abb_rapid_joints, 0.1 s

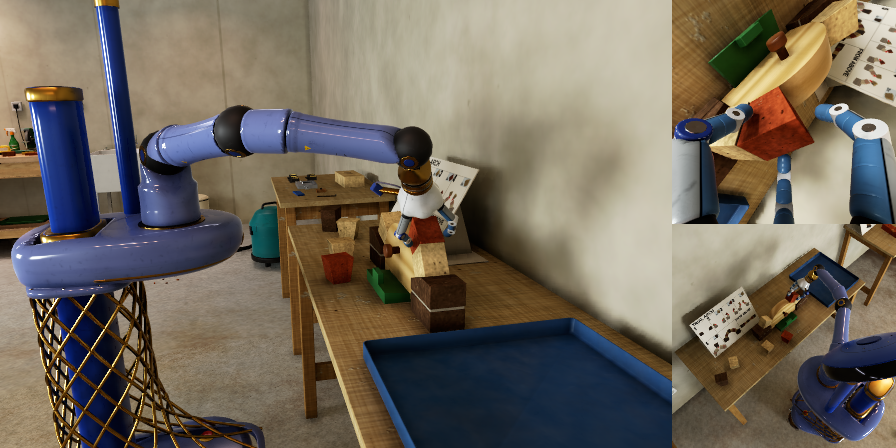R joints 62 77 66 48 -22 76 -49, 623 -265 182, 33 58 -75, 83 21 52, 79, tips 0 -48 147, 41 24 147, -41 24 147. Torso joints 584. Base. Camera 253 -1242 453, 17 96 -24, 98 -18 -3
MoveAbsJ [62.1,77.3,66.0,48.5,-22.2,76.0,-49.3], vmax, fine, tool0;
g_MoveTo 79.1;
Set_thumb [0.0,-47.8,147.0];
Set_index [41.1,24.0,146.8];
Set_middle [-40.9,23.8,147.0];
Set_torso [583.7];
Set_base [0.0,0.0,0.0];

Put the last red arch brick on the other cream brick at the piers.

MoveAbsJ [63.7,72.6,65.3,54.1,-22.9,72.6,-46.0], vmax, fine, tool0;
g_MoveTo 86.5;
Set_thumb [0.0,-51.2,147.0];
Set_index [44.5,26.1,146.7];
Set_middle [-44.3,25.9,147.0];
